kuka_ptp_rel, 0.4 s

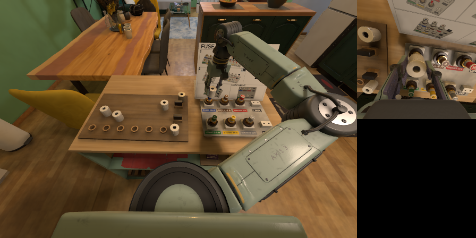R joints 67 102 -81 94 -77 98 -158, 723 -165 129, 0 0 -100, 13 -99 0, 41. Torso joints 596. Base. Head 1 53. Camera 230 1 537, 60 1 -80, 1 -100 0

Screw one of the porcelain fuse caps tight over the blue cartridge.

PTP_REL {A1 0.43, A2 -1.14, A3 -2.33, A4 1.40, A5 -1.25, A6 -2.44, A7 0.33}
GRIP(35.5)
